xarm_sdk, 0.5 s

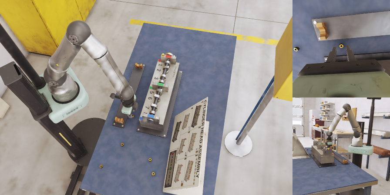R 286 -314 40, 0 0 -100, 76 65 0, 31. Base. Camera 64 -971 1347, 23 46 -86, 83 -55 -7
arm.set_servo_cartesian([286.3, -313.9, 40.0, -180.0, 0.2, 130.4])
arm.set_gripper_position(243)
base.move(0.0, 0.0, 0.0)

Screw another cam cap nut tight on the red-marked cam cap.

arm.set_servo_cartesian([287.4, -314.4, 11.2, -180.0, 0.2, 130.9])
